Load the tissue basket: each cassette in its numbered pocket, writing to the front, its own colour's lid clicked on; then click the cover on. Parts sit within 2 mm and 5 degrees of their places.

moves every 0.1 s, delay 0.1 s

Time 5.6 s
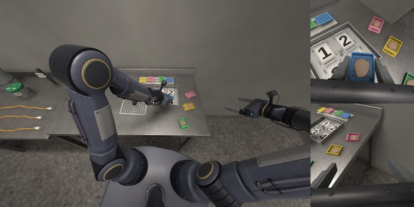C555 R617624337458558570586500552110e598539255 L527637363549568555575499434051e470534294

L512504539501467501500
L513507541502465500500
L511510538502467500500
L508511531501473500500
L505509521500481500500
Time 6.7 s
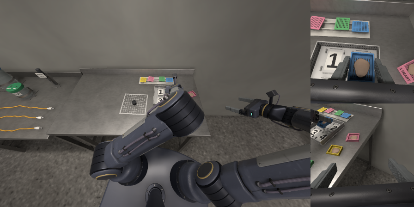C555 R617624337458557570586500552110e598539255 L534643385506567574600500492051e516555281

hold
L498500499
hold
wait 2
L500505510500499499500
L501512520e502512523
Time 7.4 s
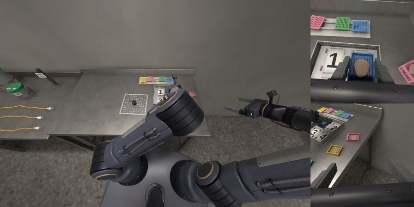C555 R617624337458557570586500552110e598539255 L534643385506567574600500492051e516555281

L501519523e503516527
L500520519501500500500e505517522
L500519511e507516515
L500516503
L500513499
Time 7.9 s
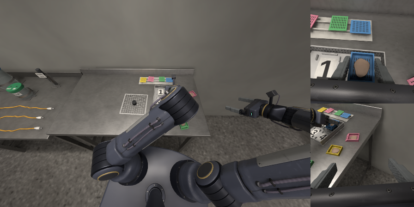C555 R617624337458558570586500552110e598539255 L535654394505567574600500493051e519564292

L499510499
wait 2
L499499499
hold
L499499499500500500512
hold
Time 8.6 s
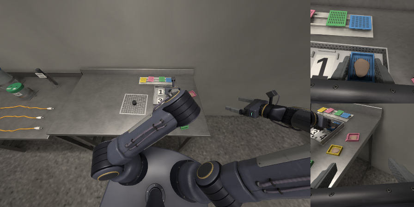C555 R617624337458557570586500552110e598539255 L535657394505567574600500493051e521567292

hold
hold
hold
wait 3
L499485499
L500469499e476472504
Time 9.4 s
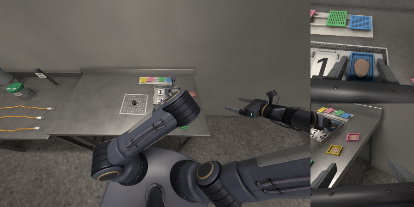C555 R617624337458557570586500552110e598539255 L535655394505567574600500493063e520565292

L505454498500505499500e461459506
L512449496501512499500e455459506
L525463492501524500500e460470509
L538487488502534500500
L543503487502538499500
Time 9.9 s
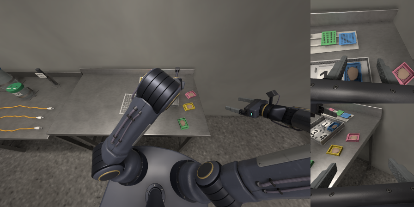C555 R617624337458557570586500552110e598539255 L545637392528566570593500463063e501548296

L542509485501538499500
L534510487501532498500e458509548
L525508490501524498500e465513541
L521508490501520498500e477516532
L519508492501518498500e493515520
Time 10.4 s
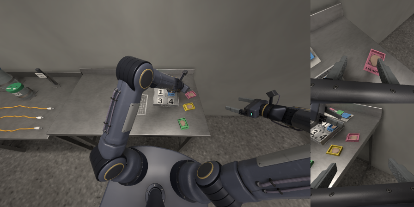C555 R617624337458557570586500552110e598539255 L561641386559564549564500423063e486551313

L519512490500518499500e507515511
L518513490500519500500
L512509493500513500500
hold
L500499498500501499500
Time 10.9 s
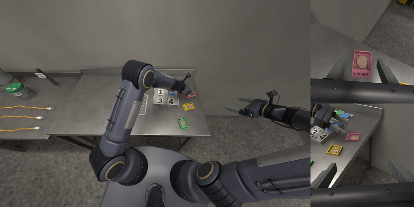C555 R617624337458558570586500552110e598539254 L570646382571563532541500409063e487558320

L499499499
hold
hold
L508504503
L518510507500500501500
L520519507
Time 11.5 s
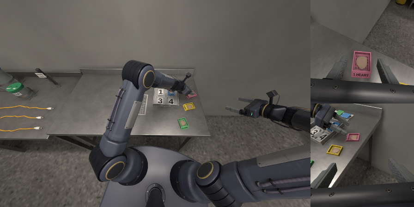C555 R617624337458557570586500552110e598539255 L573647383572562531540499408063e491561320

L514523505
L506522503
L501518501
L499510500
hold
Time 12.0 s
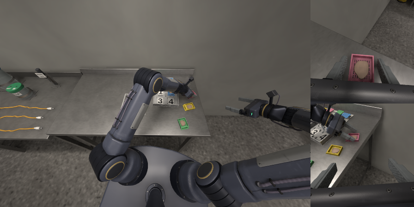C555 R617624337458558570586500552110e598539254 L578658385571563531540500408063e494570325

hold
hold
hold
L499499499500501500485
hold
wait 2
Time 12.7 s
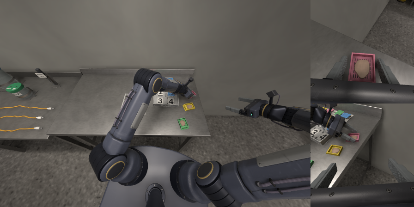C555 R617624337458557570586500552110e598539254 L578658386571563530539500408063e494570325

hold
hold
L499498499
L499488499500500500496
L498475499500499500500
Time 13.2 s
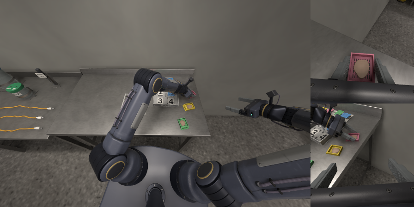C555 R617624337458557570586500552110e598539254 L578658386571563530539500408051e494570325

L491461499500496500500
L481454499501491500500
L471462500501486500500
L465476501500483499500
L463488502500483499500
